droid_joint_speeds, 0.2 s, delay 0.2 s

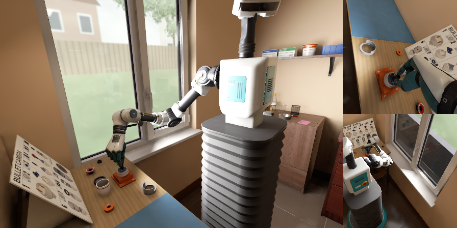R joints 13 39 101 61 -80 -33, 474 -351 89, 1 -1 -100, 74 68 0, 3, tips 16 33 124, 16 59 125, 6 45 63, -10 43 56, -22 42 51. Torso joints 389. Base. Camera 742 326 520, -64 -72 -28, -74 68 -5

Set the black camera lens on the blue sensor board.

[0.00, 0.00, 0.00, 0.00, 0.00, 0.00, 1.00, 0.000, 0.000, 0.000, 0.000, 0.000, 0.000, 0.000, 0.000, 0.000, 0.000, 0.000, 0.000, 0.000, 0.000, 0.000, 0.000, 0.000, 0.000, 0.00]
